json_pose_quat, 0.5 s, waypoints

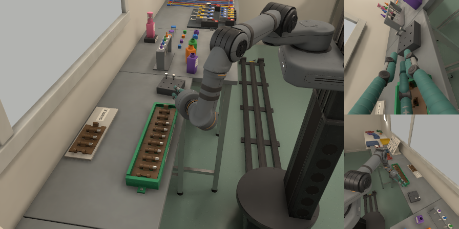R 544 123 79, 43 -86 -26, -89 -36 -28, 19. Base. Camera 380 1144 721, 14 -79 -59, -98 -18 0
{"arm": {"position": [0.544, 0.123, 0.079], "rotation": [0.240, 0.607, -0.513, 0.558], "gripper": 0.019}, "base": [0.000, 0.000, 0.000]}

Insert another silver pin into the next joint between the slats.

{"arm": {"position": [0.543, 0.059, 0.088], "rotation": [0.315, 0.534, -0.715, 0.324]}}
